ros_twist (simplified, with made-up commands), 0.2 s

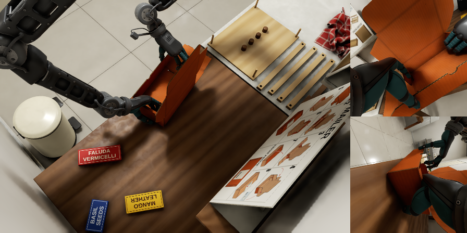R 140 -201 21, 56 29 -78, -44 90 1, 24, tips 14 28 125, 22 67 125, 4 66 126, -13 67 122. L -4 -25 66, 13 6 -99, -91 -39 -15, 80, tips 16 1 126, 20 -77 125, 4 -111 121, -12 -82 121. Base. Camera 580 -443 1079, -34 27 -90, 53 84 5

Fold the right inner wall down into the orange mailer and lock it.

right_twist: {linear: {x: -0.008, y: 0.006, z: 0.027}, angular: {x: 0.11, y: 0.15, z: -0.04}}
right_gripper: {position: 0.025}
right_thumb: {thumb_x: 0.000, thumb_y: 0.000, thumb_z: 0.000}
right_index: {index_x: 0.000, index_y: 0.000, index_z: 0.000}
right_middle: {middle_x: 0.000, middle_y: 0.000, middle_z: 0.000}
right_ring: {ring_x: 0.000, ring_y: 0.000, ring_z: 0.000}
left_twist: {linear: {x: 0.001, y: 0.003, z: -0.001}, angular: {x: 0.00, y: 0.00, z: 0.00}}
left_gripper: {position: 0.064}
left_thumb: {thumb_x: 0.000, thumb_y: 0.000, thumb_z: 0.000}
left_index: {index_x: 0.000, index_y: 0.000, index_z: 0.000}
left_middle: {middle_x: 0.000, middle_y: 0.000, middle_z: 0.000}
left_ring: {ring_x: 0.000, ring_y: 0.000, ring_z: 0.000}
cmd_vel: {linear: {x: 0.000, y: 0.000}, angular: {z: 0.00}}
